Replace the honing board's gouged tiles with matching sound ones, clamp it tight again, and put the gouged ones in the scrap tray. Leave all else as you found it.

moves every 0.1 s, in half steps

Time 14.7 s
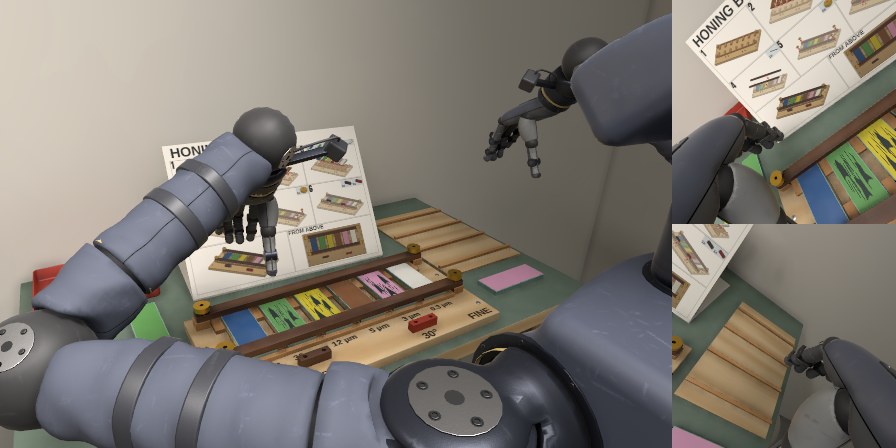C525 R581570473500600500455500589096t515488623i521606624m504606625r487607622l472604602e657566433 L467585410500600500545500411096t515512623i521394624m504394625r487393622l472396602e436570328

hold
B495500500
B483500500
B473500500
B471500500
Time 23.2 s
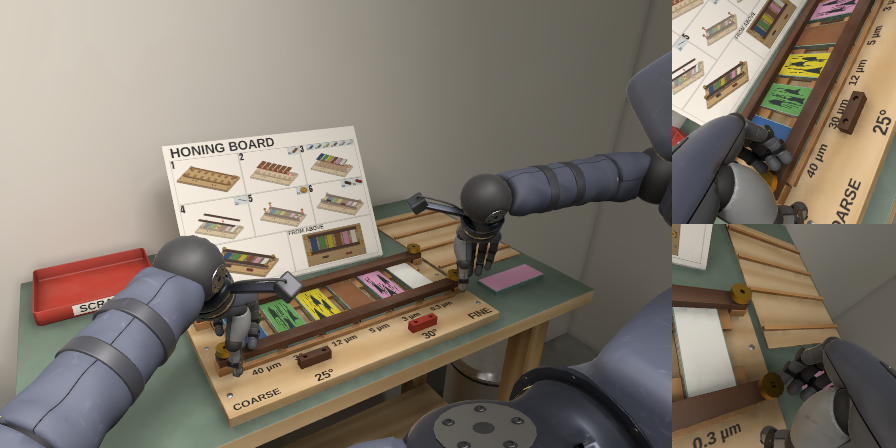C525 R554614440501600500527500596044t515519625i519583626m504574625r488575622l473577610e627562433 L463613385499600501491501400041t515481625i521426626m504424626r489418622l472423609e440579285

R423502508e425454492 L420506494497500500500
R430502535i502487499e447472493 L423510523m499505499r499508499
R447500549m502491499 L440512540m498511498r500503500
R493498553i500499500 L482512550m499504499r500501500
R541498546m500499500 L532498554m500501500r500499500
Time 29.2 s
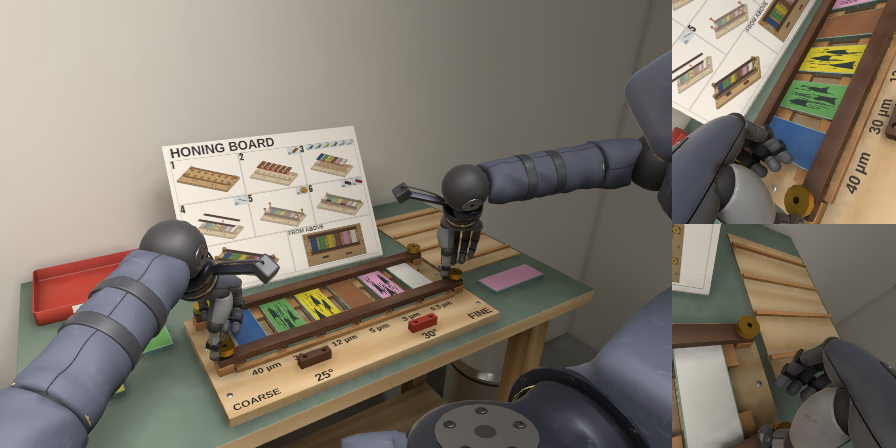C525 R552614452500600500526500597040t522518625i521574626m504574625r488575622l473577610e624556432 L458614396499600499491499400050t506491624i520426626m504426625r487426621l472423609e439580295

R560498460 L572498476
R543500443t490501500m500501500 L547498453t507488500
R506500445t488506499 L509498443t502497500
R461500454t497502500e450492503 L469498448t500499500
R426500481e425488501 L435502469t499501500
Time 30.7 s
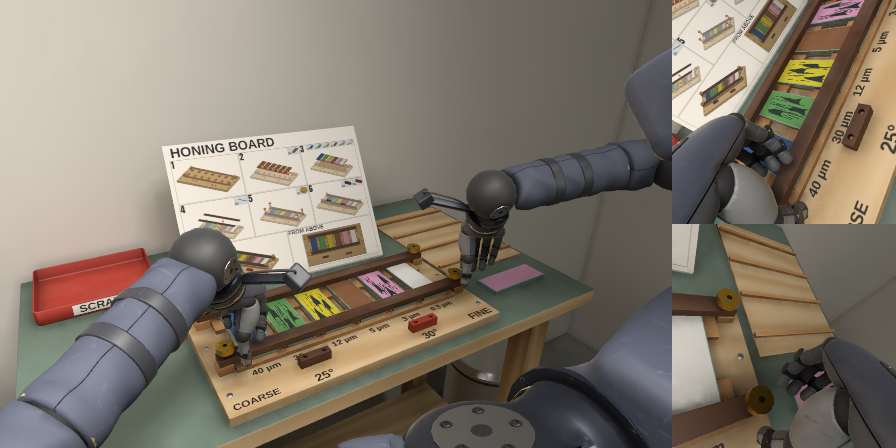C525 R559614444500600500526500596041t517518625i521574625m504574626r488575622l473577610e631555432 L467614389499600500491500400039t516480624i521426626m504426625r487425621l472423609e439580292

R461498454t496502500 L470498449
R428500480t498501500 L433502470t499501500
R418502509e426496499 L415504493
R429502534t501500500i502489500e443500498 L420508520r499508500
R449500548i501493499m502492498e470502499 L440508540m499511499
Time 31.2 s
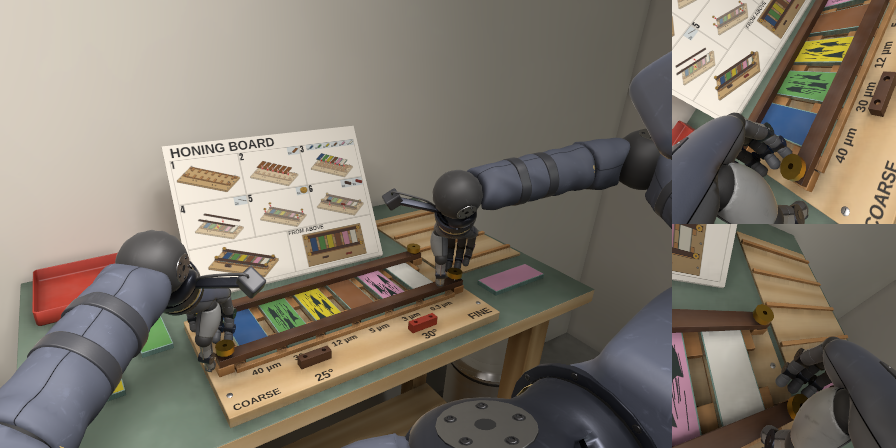C525 R544614446501600500527500596040t514520624i521574626m504576626r487577622l473577610e617555432 L452613388500600500490500400042t515480625i522423626m504424625r487425622l472423609e440579285

R493498550i500499500 L484504550m500504499r500501500
R541500546 L532498551m500501500
R577500524 L569494536m500499500r500499500
R580500493m500501501 L579496507e498496520
R560498460e556494495 L573498475
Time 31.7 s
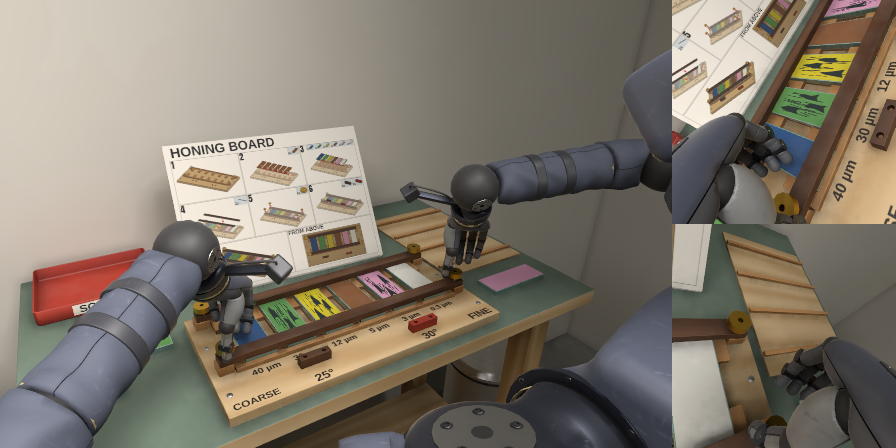C525 R554614451499600500526500597043t529516625i521574625m504574625r488575622l473577610e627556432 L462614395500600500491500400045t513486625i521426626m504426625r487425622l472423609e439581295

R543500443t490501500e527490495 L549496453t508488500
R508500444t488505500 L511496444t502497500
R463500453t496502500 L469500448t500499500
R428500480t498501500 L433504470t499501500
R417500510 L417506494499502498500t499501500
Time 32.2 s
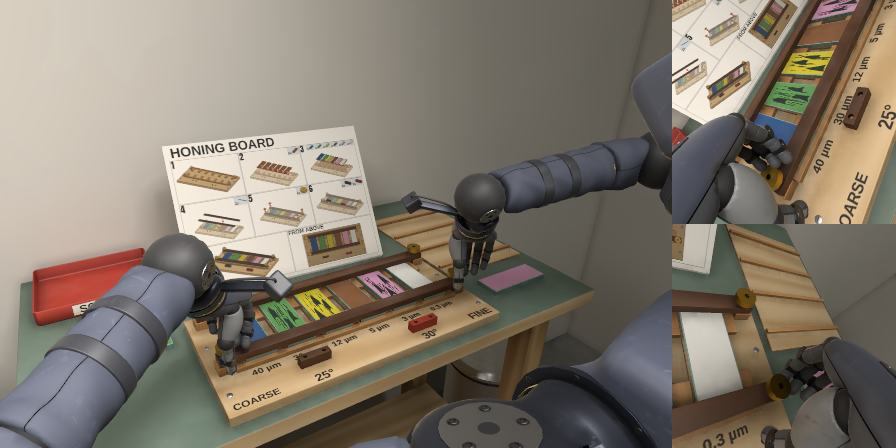C525 R551614442501600501528499596046t514519625i520583626m503579626r488575622l473577610e623555432 L460612386499600501489501401043t516480625i521426626m506418627r488420622l472423609e440577284

R427502535i502489499 L420508520497512500500r499509499
R452500543t501500500i501493499m501492498e473502499 L440508535497524500500m499510498r500504500
R511498522i500499500m500496499e524498501 L491504523500530500500r500501500
R566498497e565492500 L543498508500538500500m500501500r500499500
R565498490e557496499 L548494501498560501500
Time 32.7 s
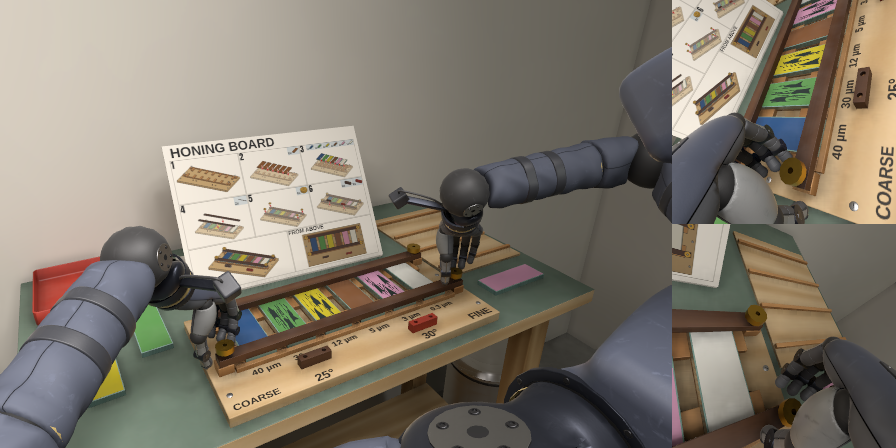C525 R551614446500600500526500597039t515520625i521574625m504574625r487575622l473577610e622555432 L456614390500600500462500408039t515481625i521426626m504426625r487426621l472423609e440580290

R527498495m500501500 L521496500500580500500
R498500501 L498502504502592499500m500499500
L493504504500588497500
L500500503499554498500
L504496499498520501500
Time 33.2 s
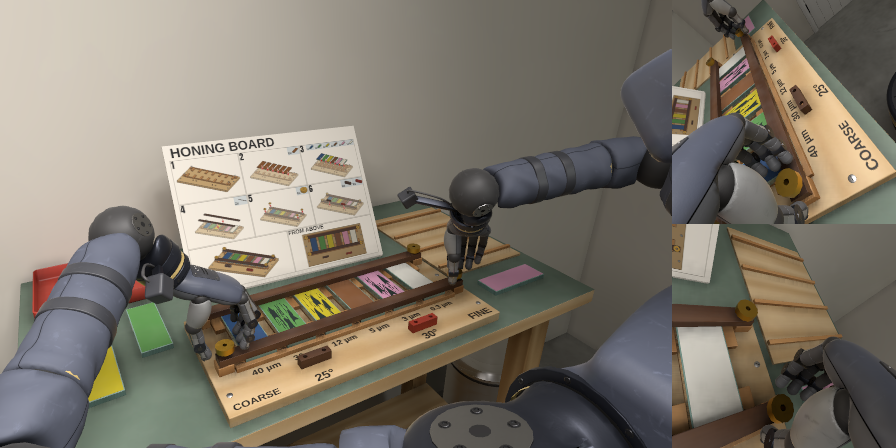C525 R552614446500600500526500597040t515520625i521574625m504575625r488575622l473577610e625555432 L457614391500600500413500450040t515481625i521426626m504425625r487425621l472423609e439584305

hold
hold
hold
hold
Rt500506500i500495500m500495500r500495500l500497500 Lt500494500i500506500m500505500r500505500l500506500
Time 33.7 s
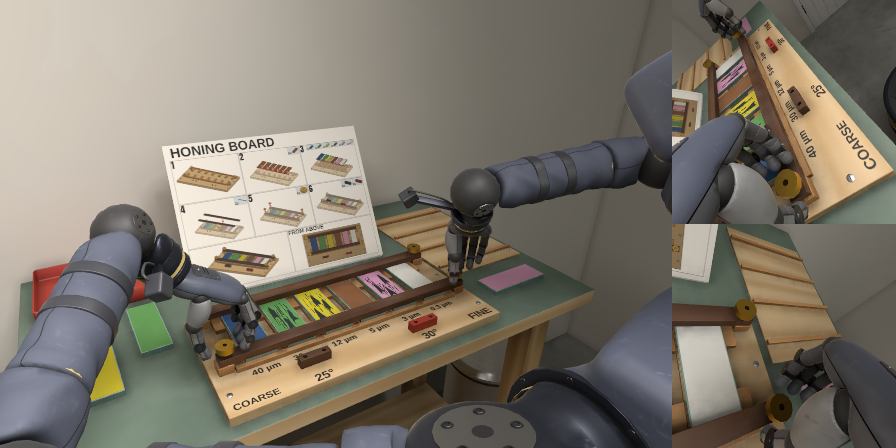C525 R552614446500600500526500597040t515520625i521574625m504575625r488575622l473577610e625555432 L457614390500600500413500451040t515481625i521426626m504425625r487425621l472423609e439584306

hold
Ri500495500m500495500r500495500l500497500 Li500506500m500505500
Rt500505500i500495500m500495500r500495500l500496500 Lt500495500i500506500m500505500r500505500l500505500
Rt500505500i500495500m500495500r500495500 Lt500495500i500506500m500505500l500505500
Rt500505500i500495500m500495500r500495500l500496500 Li500506500m500505500r500505500l500505500
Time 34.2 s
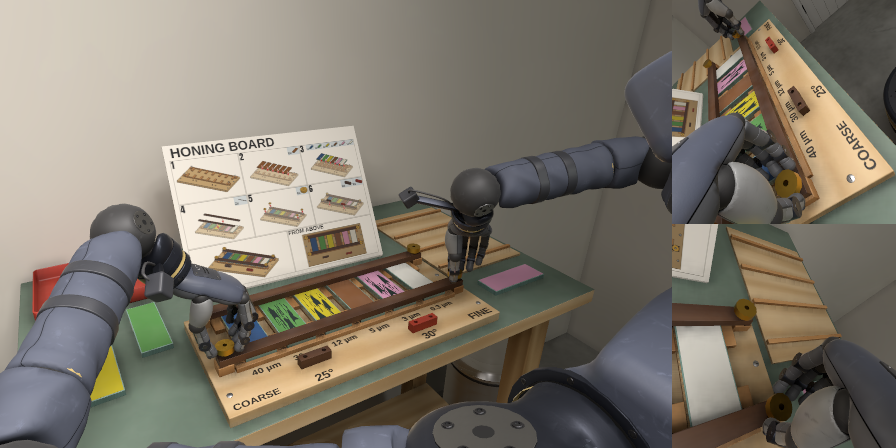C525 R552614446500600500526500597024t515527625i521565626m504566625r488566622l472571610e625555432 L457613390500600500413500450023t515473625i521435626m504434625r487433621l472432609e439584306

Rt500500499i500494500m500495500r500495500l500495500 Li500502500m500505500r500505500l500505500
Ri500499500m500495500r500495500l500495500 Lt500497499i500503499m500501500r500507500l500507500
Rm500498500r500495500l500494500 Lt500491498i500506498m500501499r500506500l500505500
Rt500509499i500497499m500500499r500495500l500493500 Lt501486496i500508497m500502498
Rt501514497i500494498m500500499r500497500 Lt501489497i499507498
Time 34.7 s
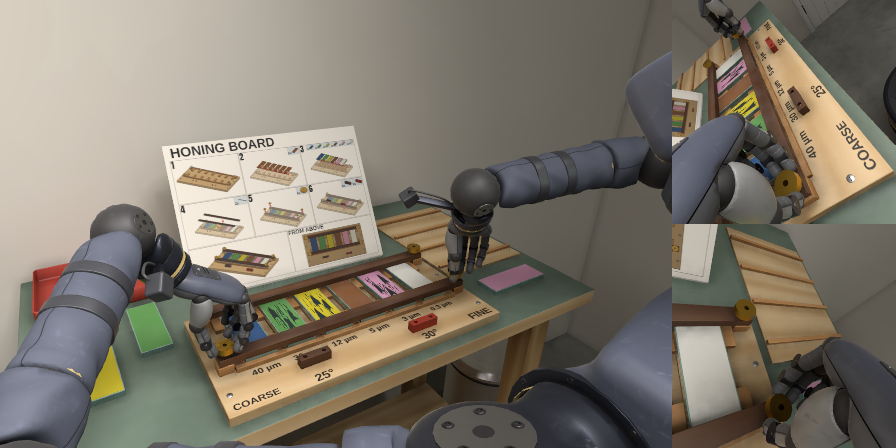C525 R552614446500600500526500597021t515527624i521564626m504564625r488559622l472562610e625555432 L457613390500600500413500450020t515471624i522437625m504434625r487441621l472439609e439584306

Rm500499499 Lt501489497i499507498m500504499r500501500l500501500
R500500500500488500500i499493498m500497499 L500498503500488500500
R500500500500468500500t500510498 L500500503502466499500
R500500500500444500500 L498500501503442500500t500488497i500508498
R500500500500424500500i500493498 L498500501501424502500t500487497i500509498e499482440
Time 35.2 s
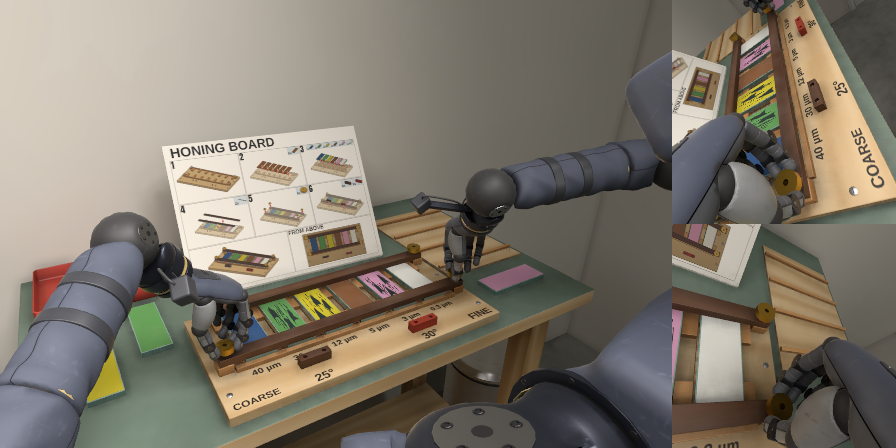C525 R552614446501600500503500600020t516529624i521564625m504564625r488558622l472560610e631555431 L457613390500600500427500431020t516471624i521437626m504435625r487442621l472440609e439583300

R500500500498414501500t500512497 L498500501500414500500t500486496i499510497m500504498
R500500500498412501500t500513497i500492498m500497499e581514484 L497500503500410500500
R500498500500410500500t500515496i500491498m500496499 L497500503500410500500
R500498500500410500500 L497500503500410500500
R498500501498412501500t500514496 L496500501500412500500
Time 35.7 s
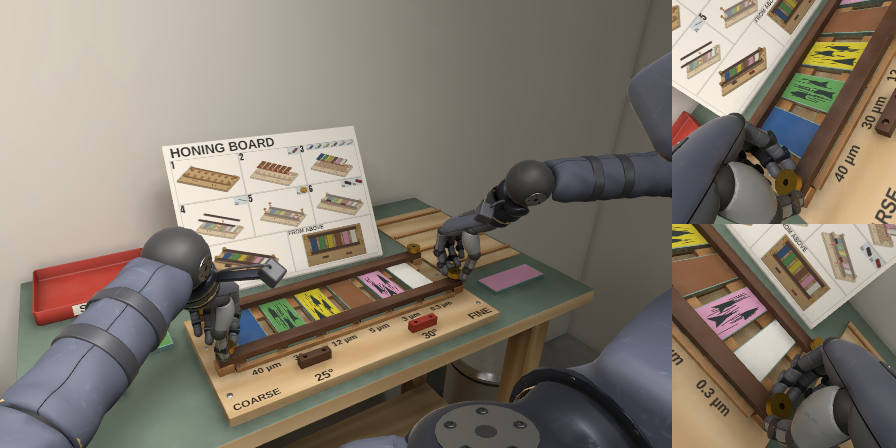C525 R552614445502600500423501564019t516529624i522563626m503564625r488558622l472560610e650560428 L457613391500600500508500400019t516470624i521437626m503435625r487442621l472440609e440579290

R500500503498416501500i499491497e531512490 L496498501500414500500
R500498503498418501500 L496498501501416502500
R498498501498420501500 L496500501501418502500
R498498501498418501500 L496500501500418500500
R498498501498416501500 L496500501499416498500e503502581
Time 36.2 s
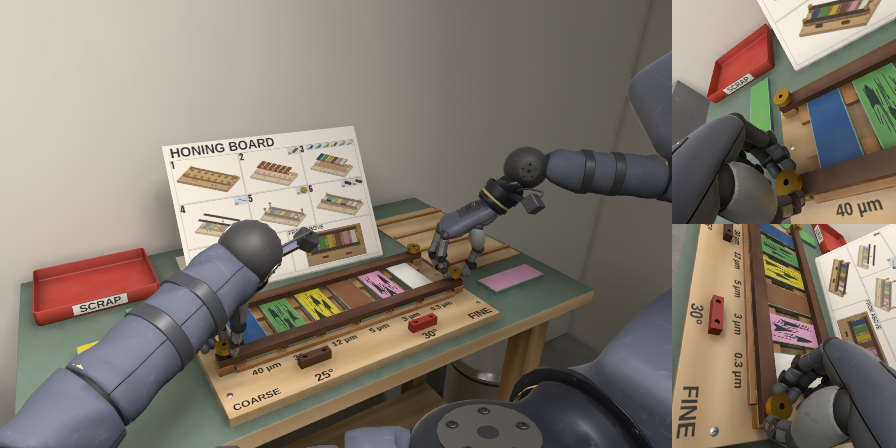C525 R553613446501600501400501493019t516529624i521563626m504564625r488558622l472560610e653565427 L457613391500600501576500435019t517470624i521437626m503435625r487442621l472440609e439581301

R498498501498414501500 L494500500497414500500
R498498501498422501500 L496500498498422501500e508494574
R497496500498438501500 L499498498498438501500t497486496e508476559
R497490500499466498500 L497492497498466501500
R497486500499488498500 L499488498e501478510
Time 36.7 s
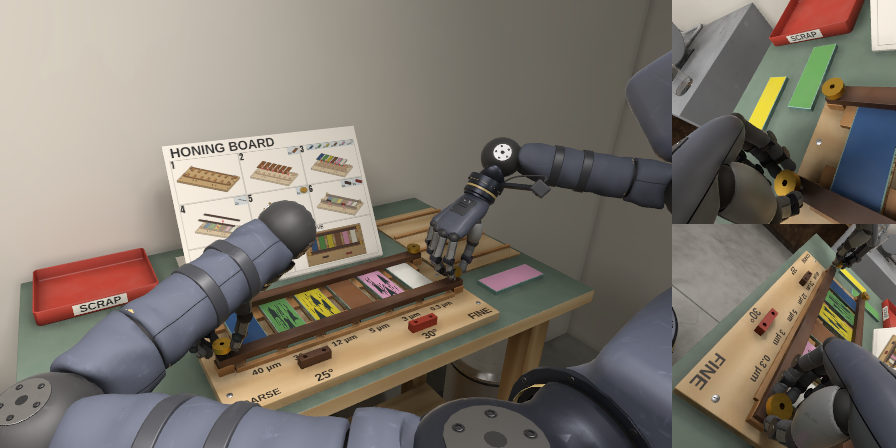C525 R553612446500600500418500443019t515529624i521563626m503564626r488558622l472560610e643569431 L456612391499600501598501483019t514470624i521437626m503434625r487442621l472440609e441578318

R497488500 L500490500499500498500
R500496497
Lt502487496
Rm501495497
R499498498500502500500 L503500500500502500500
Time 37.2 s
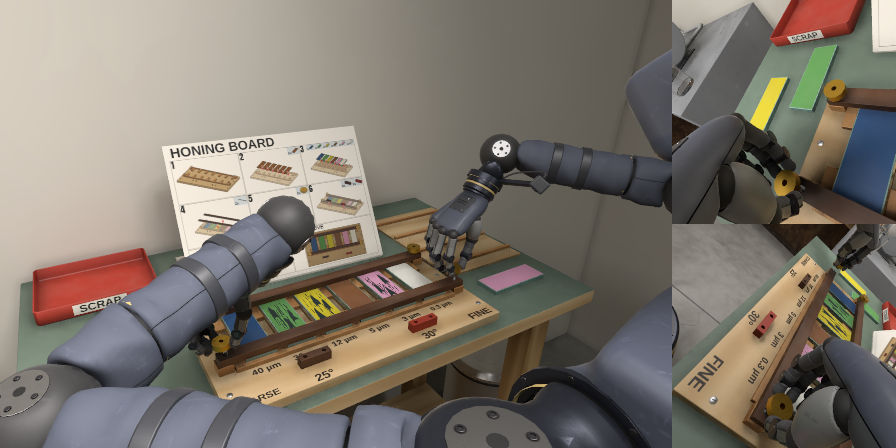C525 R552611446500600500418500443019t515529624i521563626m504564625r488558622l472560610e642569431 L456611391500600500598500482019t514470624i521437626m503434625r487442621l472440609e441576318

R498498494500510500500 L506500498500508500500
R499500490500522500500 L512500495500516500500e497486487
R499500483500538500500e535486489 L518498493500526500500e493480477
R498498476500550500500 L522496492500534500500e494486468
R495496473501556502500 L528498490500542500500e492494462
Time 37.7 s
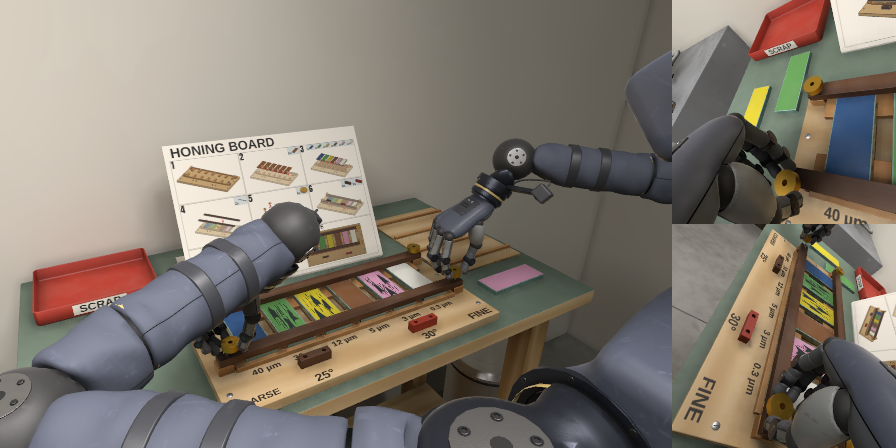C525 R552611441501600500404501472019t515529624i521563625m504564625r488558622l472560610e648566429 L460611390500600500592500461019t515470624i521437626m503434625r487442621l472440609e440573313

R494498471501560502500 L531500487500548500500
R494498471500564500500 L532498489500552500500
R496498470498564501500 L532498489500552500500
R496498470498564501500 L534498487500552500500
R494498471500564500500 L534498487500552500500
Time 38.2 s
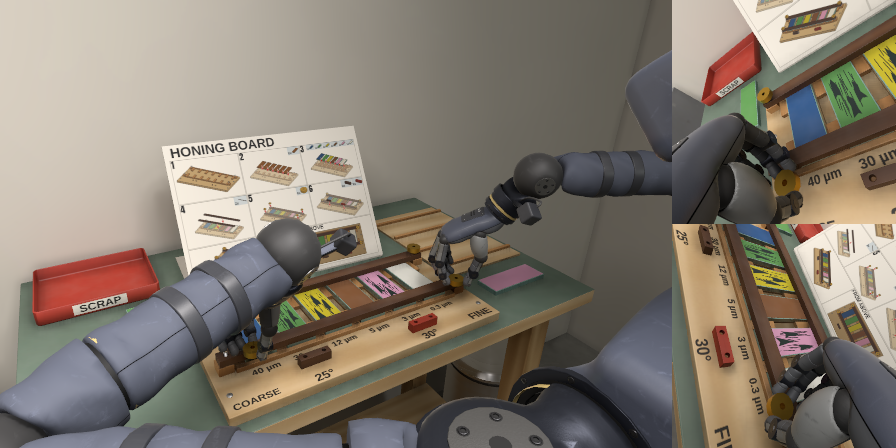C525 R550611434500600500403500524019t515529624i521563625m504564625r488558622l472560610e654560426 L468611387499600500567501425019t515470624i521437626m503434625r487442621l472440609e439574302

R494498471500564500500 L532498489500552500500
R494500471500566500500 L531500487499552498500
R494500471500566500500e452472511 L529504488499550498500
R494502471500562500500e442472512 L528510490502544499500
R495516475500554500500e441486513 L520526493502532499500
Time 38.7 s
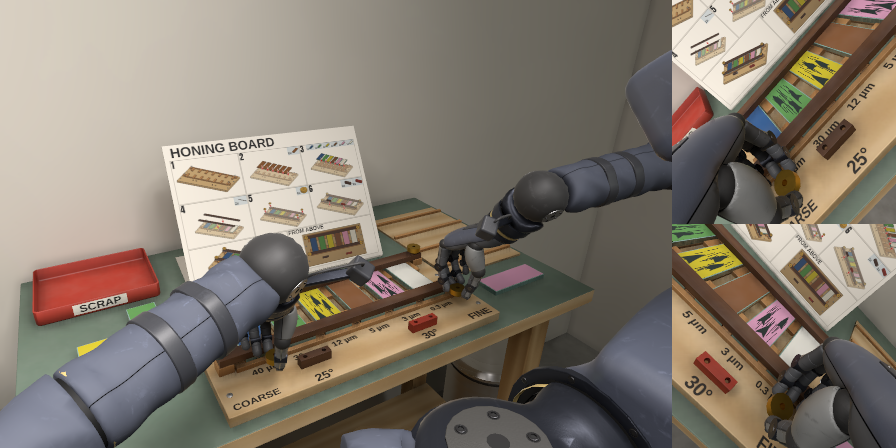C525 R549612426500600500437500578019t514529624i521563625m504564625r488558622l472560610e644553428 L477612383499600500523501403019t515470624i521437626m503434625r487442621l472440609e439574293

R495532481500544500500t502514496m500495499e445502515 L512540495500518500500
R497540490500526500500e463512512 L506538498499508498500
R499538496e480514507 L503528500
R502530499 L500520500500500500500
R502522499 L500514500
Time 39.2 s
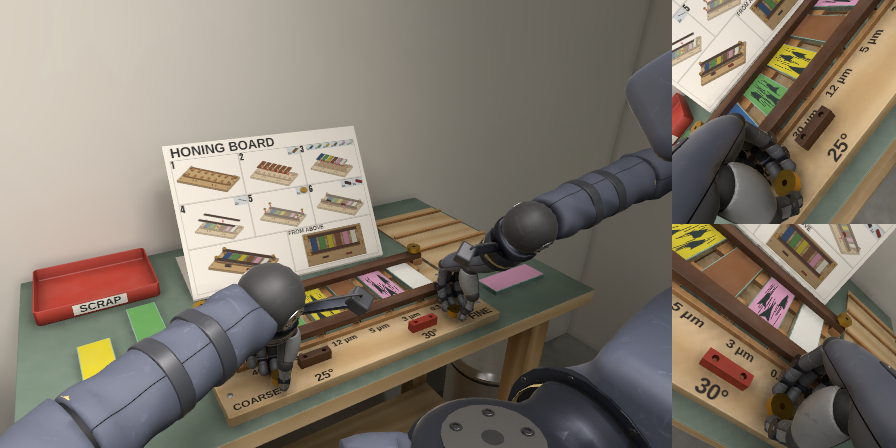C525 R548621424500600500450499587019t515529624i521563626m504564625r488558622l472560610e636556431 L478620383499600500517500401019t515470624i521437626m503434625r487442621l472440609e439576291

L500508500
R500504500
R500502500 L500500500
hold
Rt502510498i500494499m500497499 Lt502491498i500507498m501504499
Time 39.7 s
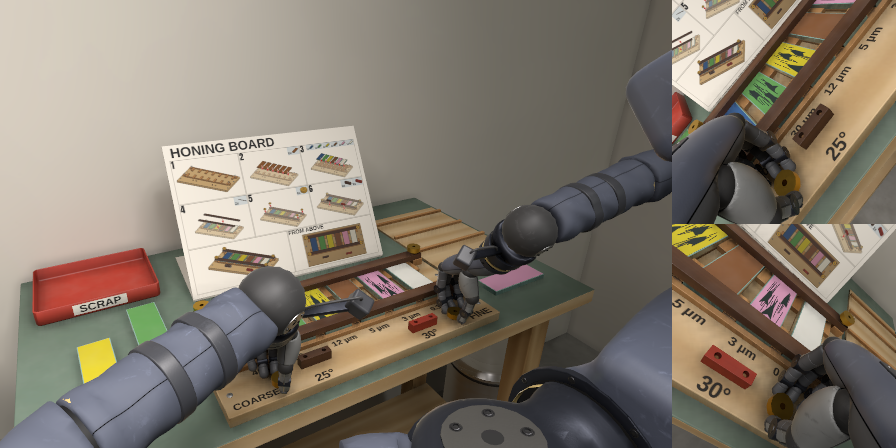C525 R548621424500600501450499587019t515529624i521563625m504564625r488558622l472560610e635557431 L478621383499600500517500401019t515470624i521437626m503434625r487442621l472440609e439577291

Rt500503500i500498500m500499500 Lt500497500i500502500m500501500
Rt500499500i500501500m500501500r500501500l500501500 Lt500501500i500499500m500499500r500499500l500499500
Rt500498500i500502500m500502500r500503500l500503500 Lt499502500i500498500m500497500r500497500l500497500
Rt500497500i500504500m500504500r500504500l500504500 Lt500503500i500496500m500496500r500496500l500496500
Rt500496500i500505500m500505500r500506500l500506500 Lt500504500i500495500m500495500r500494500l500494500
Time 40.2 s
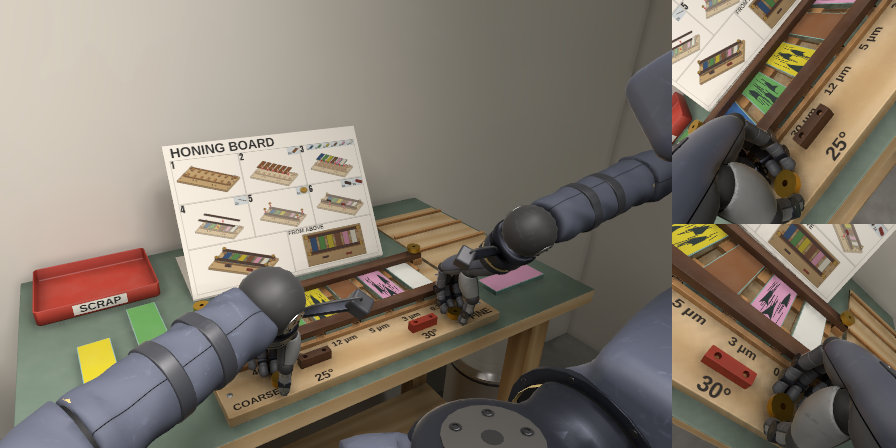C525 R548622424500600500450500587025t515527625i521566626m504567625r488561622l472564610e635557431 L478621383499600500517500401026t515474624i521434626m504431625r487439621l472437609e439577291

Rt500490500i500511500m500508500r500511500l500514500 Lt500508500i500491500m500493500r500489500l500488500
Rt500490499i500511499r500511500 Lm500495500r500488500l500488500
Ri499509499r500510500 Lr500490500l500490500
Rt500499500i499506499 Lr500495500
Ri500499500
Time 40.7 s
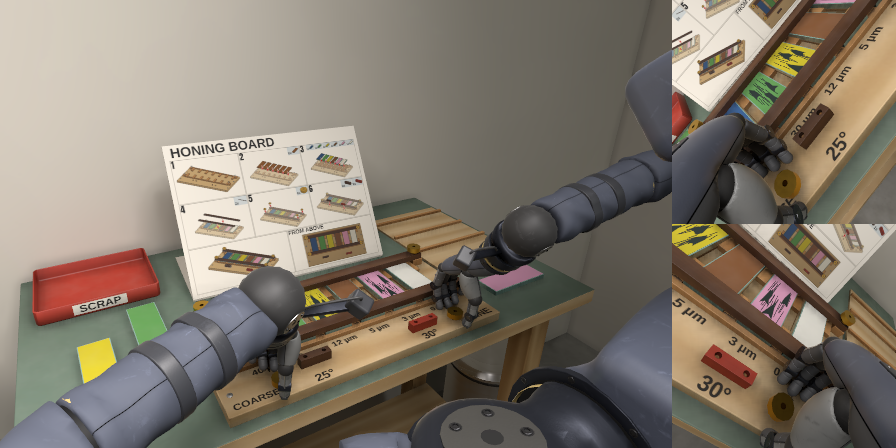C525 R548622424500600500450500587044t514517624i521578625m504574625r487574622l472577610e635557431 L478621383499600500517500401040t514481624i521426626m503425625r487425621l472423609e439577291

Rt501502500i500496500
R500496500m501501500 L500498500
R500482500t500501500 L500484500
R500466503500502500500 L498468501
R499450517500510500500 L492452509500502500500
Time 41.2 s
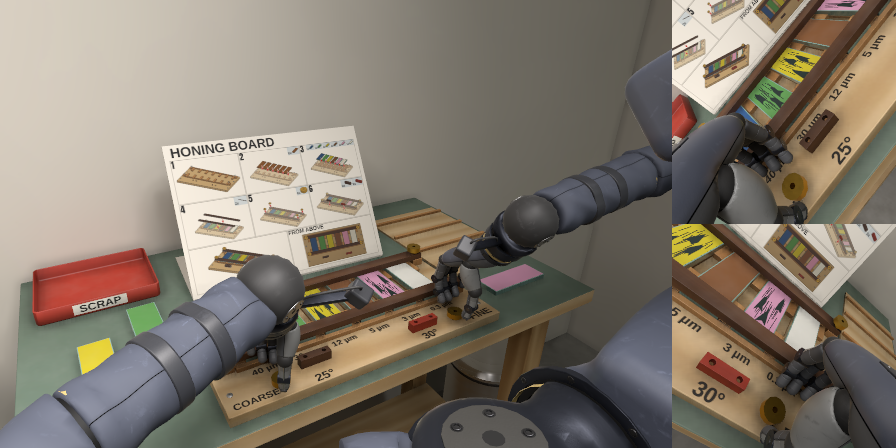C525 R548618424500600501450499587040t515519624i521574625m505575625r487575622l472577610e636555431 L478618383499600500517500401040t514481624i521426626m503425625r487425621l472423609e439576291

R497444537500522500500 L481448524500506500500
R492460572500538500500m499500500e481474495 L460462552500512500500
R488484601500554500500e467486501 L442480575500516500500
R487496615500562500500e454498505 L432494586500518500500
R488500617500562500500e447504505 L430500588500520500500
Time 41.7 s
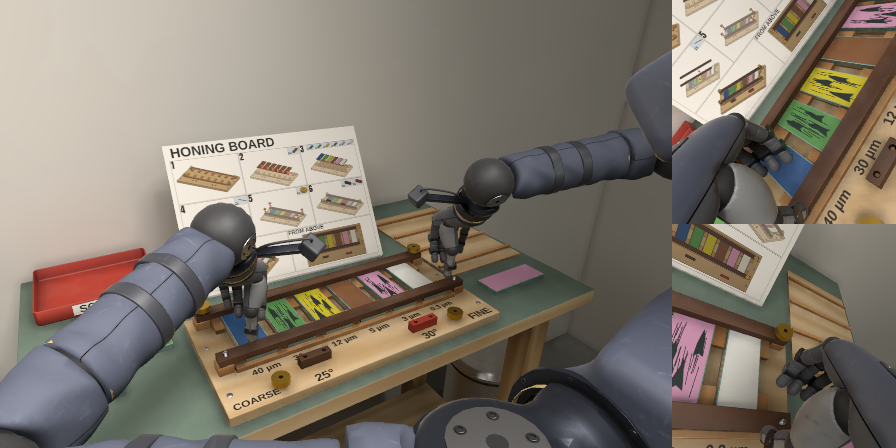C525 R546610448500600500493500600040t515519624i521574625m504575625r487575622l472577610e630551430 L465609401499600499504500400040t515481624i521426626m503425625r487425621l472423609e439575300

R490500613500560500500e441506505 L433500582502518499500
R491502604500556500500e439512505 L441500573502516499500
R493506582502546499500e444512502 L454506557501514502500
R494512558503532500500e456510500 L468512540501510502500
R498518528503516500500 L484518519
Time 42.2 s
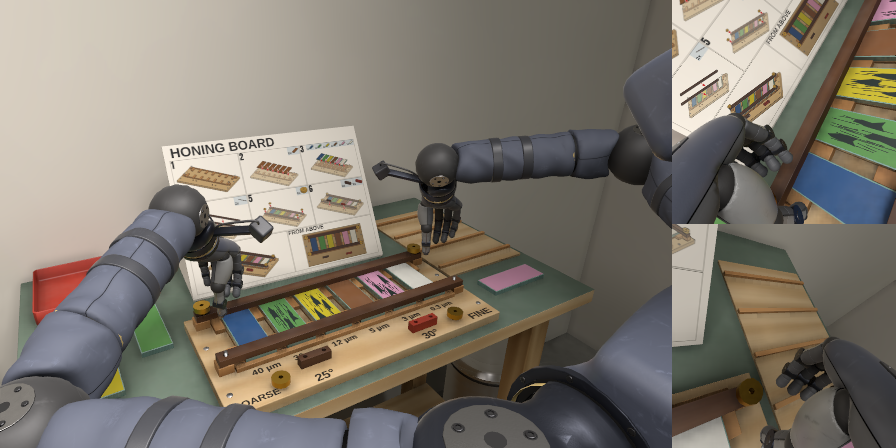C525 R544611470500600500534500594040t515519624i521574625m504575625r487575622l472577610e615553431 L452611416500600500491500400040t515481624i521426626m503425625r487425621l472423609e440576314

R501520507 L497520503
R500514500 L502512499
hold
R500500500500500500500
hold
L502500499
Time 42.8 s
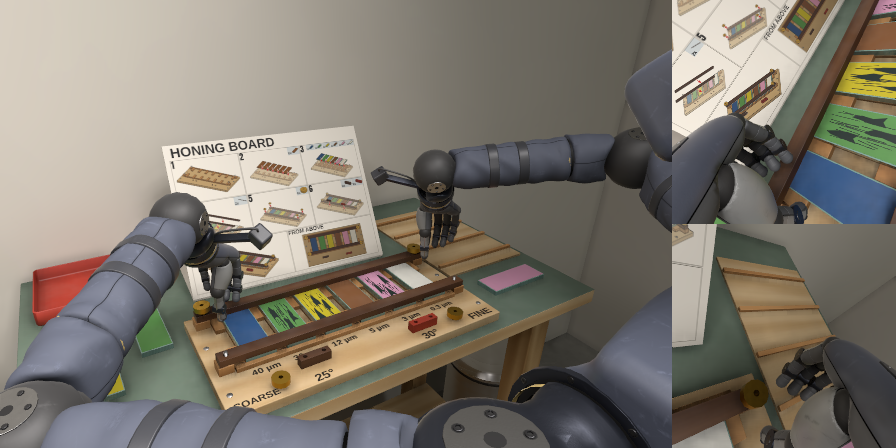C525 R544614471500600500534500594040t515519624i521574625m504575625r487575622l472577610e614555432 L452613417500600500491500400040t515481624i521426626m503425625r487425621l472423609e440577314

hold
R485502489 L488502486
R461504473 L468504465
R439504478 L445504463
R426502502 L426502484
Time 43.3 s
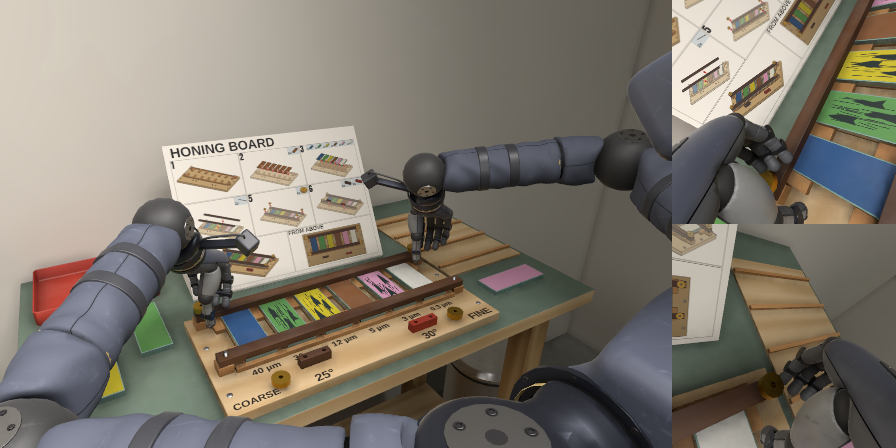C525 R538614468500600500535500594044t515519624i519582625m504575625r487575622l472577610e608556431 L447613412499600501490501400041t514481624i521426626m504424625r488419622l472423609e439578309

R428502529i501492500 L424508512m500501500r499507500
R441502547i501490500m502495499 L429512534m499508499r500504500
R478500552i501497500m502493499e476506494 L463514547m500505500r500501500
R527500551i501500500m501498500e518498506 L514504557i499503499m500501500e507494555
R570498530e560492515 L560494544r500499500
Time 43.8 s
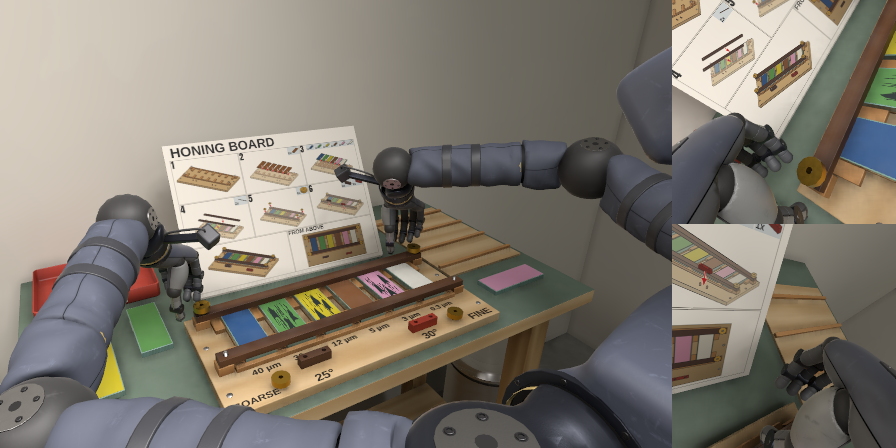C525 R529615479501600500534500594039t515519624i521573625m504574625r487575622l472577610e598558429 L435615421501600500491500400040t515481624i521426626m504426625r487426622l472423609e441578319

R584496497m500501500 L581492518
R568496466 L578496487t505497500
R547500444 L564498462t512488500
R520500444t489505500 L526498447t505493500
R473498449t496503499 L486498446t501498500
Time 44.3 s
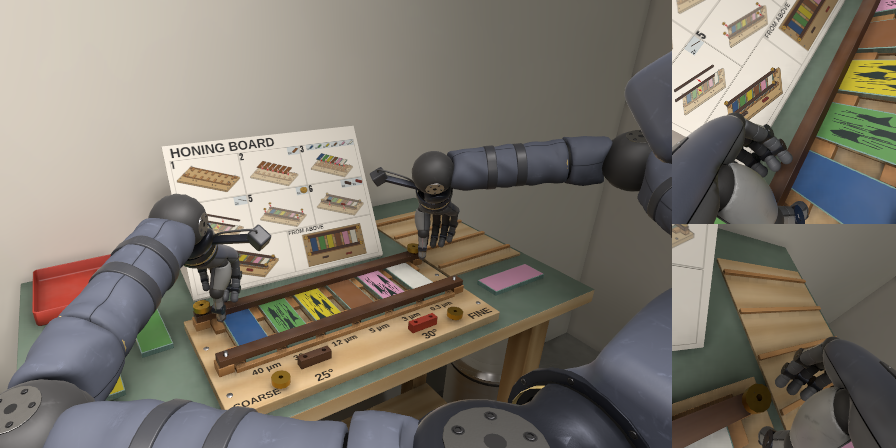C525 R544614470499600501535500594041t515518625i521574625m504574625r487575622l472577610e614556432 L451614416499600500491500400039t516480624i521426625m504426625r487425622l472423609e440578314

R436500473t499501500e440496491 L445502460t499500500
R416502503 L419504482
R424502530i501494500 L420508510t499501500r499505500
R441502547i500491499m501495499 L429512534r500503500
R478500552i500498500m500493499 L463512547497496500500m499505499r500501500
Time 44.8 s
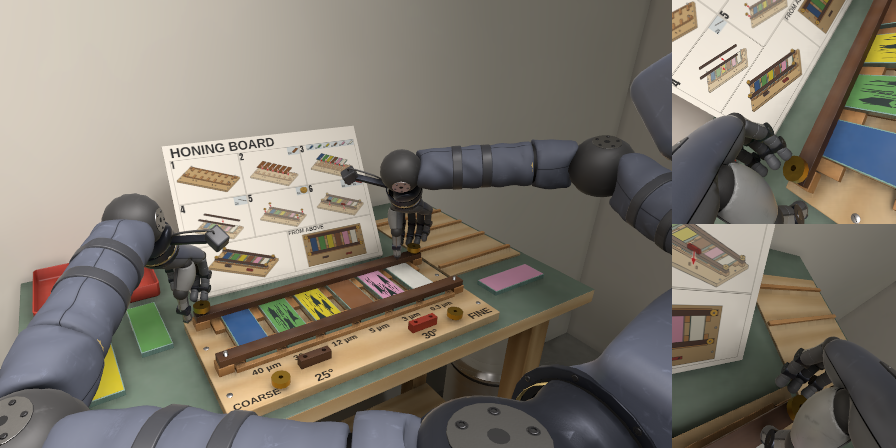C525 R529614474500600500535500594040t514519624i521574625m504576625r487577622l472577610e597558429 L436614416500600500490500400041t515480624i521424625m504425625r487425622l472423609e440578314

R526500549m500498500 L512504555m500501500e511496553
R569500529i500501500 L557496543e508494538
R585500499m500501500 L582494520e502494509
R568498466e577486511 L581496487500502500500
R547498444e556484505 L564496462t512488500
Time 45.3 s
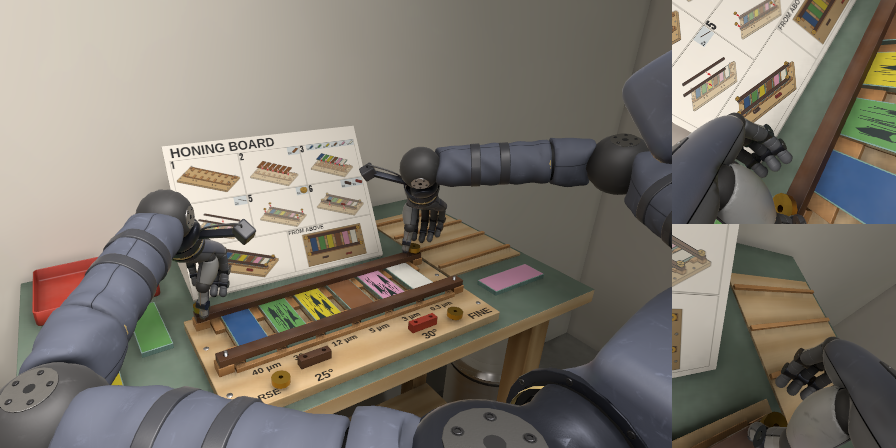C525 R539614476499600500534500594044t526515625i521574625m504574625r487575622l472577610e610557432 L447614421500600500491500400045t512486624i521426625m504426625r487425622l472423609e441577319

R519500445t489505499e521488500 L526496447t504494500
R474500451t496503499e473496496 L485500445t501498500
R436500473t499501500e441504492 L445502460t499500500
R416500503e420506486 L421504483t499501500
R424502530t501500500 L418506511
